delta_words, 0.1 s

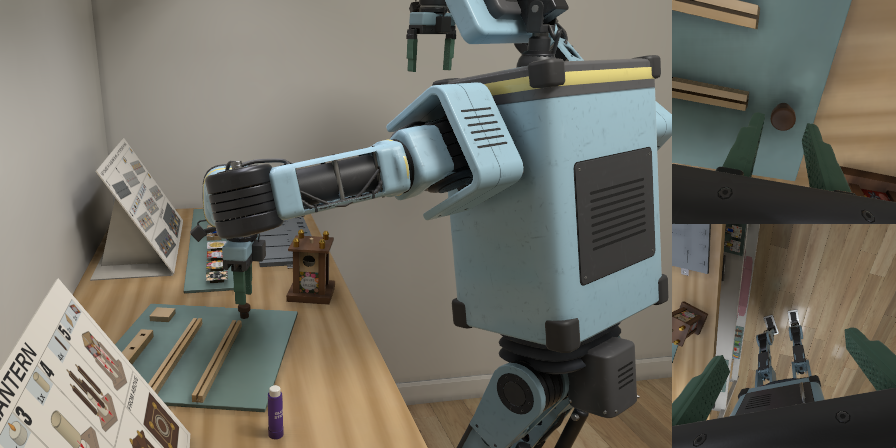R 228 87 1486, 0 100 0, 80 0 60, 110. L -181 517 1105, 0 100 0, 12 0 99, 37. Base. Camera 578, 0 31 95, 100 -1 0

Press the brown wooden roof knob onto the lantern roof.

R right 0 L left 1 down 4 near 1 tipaway 0 B500500500
